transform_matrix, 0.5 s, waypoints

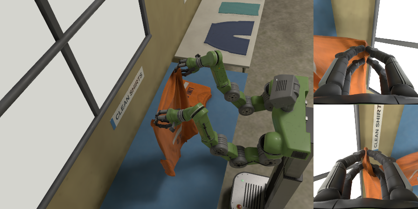R 673 -105 1604, 87 0 -50, -50 0 -87, 0, tips 19 -7 147, 18 9 148, -18 8 148, -18 -7 148. L 676 286 1603, 87 1 -50, 50 0 87, 0, tips 17 6 147, 18 -10 147, -18 -8 147, -18 8 148. Base. Camera 280 1030 2710, 30 -58 -76, -94 -31 -13
right matrix: -0.002 -0.498 0.867 0.673 -1.000 -0.001 -0.002 -0.105 0.002 -0.867 -0.498 1.604; gripper: 0.000; thumb: 0.019 -0.007 0.147; index: 0.018 0.009 0.148; middle: -0.018 0.008 0.148; ring: -0.018 -0.007 0.148
left matrix: -0.007 0.499 0.867 0.676 1.000 0.004 0.006 0.286 0.000 0.867 -0.499 1.603; gripper: 0.000; thumb: 0.017 0.006 0.147; index: 0.018 -0.010 0.147; middle: -0.018 -0.008 0.147; ring: -0.018 0.008 0.148
base: 0.000 0.000 0.000

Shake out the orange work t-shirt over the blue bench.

right matrix: -0.005 -0.503 0.864 0.665 -1.000 0.000 -0.006 -0.106 0.003 -0.864 -0.503 1.603; thumb: 0.018 0.029 0.121; index: 0.018 -0.040 0.108; middle: -0.018 -0.040 0.107; ring: -0.018 0.040 0.107
left matrix: -0.009 0.500 0.866 0.668 1.000 0.001 0.010 0.286 0.004 0.866 -0.500 1.602; thumb: 0.018 -0.030 0.122; index: 0.018 0.040 0.107; middle: -0.018 0.041 0.106; ring: -0.018 -0.042 0.106
